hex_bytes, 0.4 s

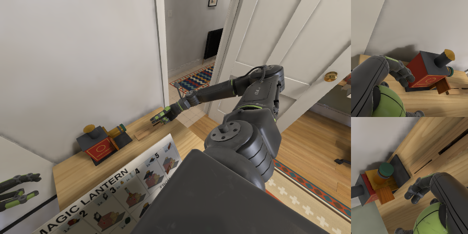R -106 448 400, -75 3 -66, -37 80 46, 50, tips 15 14 124, 23 79 125, 6 79 125, -10 40 66, -22 39 60. L -452 423 93, 73 42 54, 66 -22 -72, 50, tips 15 -14 125, 24 -79 125, 6 -79 125, -10 -40 66, -21 -39 60. Base. Head -52 47. Camera 1412, 0 73 68, 100 0 0

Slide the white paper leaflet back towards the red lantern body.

79E7757C580C7D77AF79C8008008008008008008008008008008008008008008008068967B47D584F7C37A4800800800800800800800800800800800800800800800800800800800800
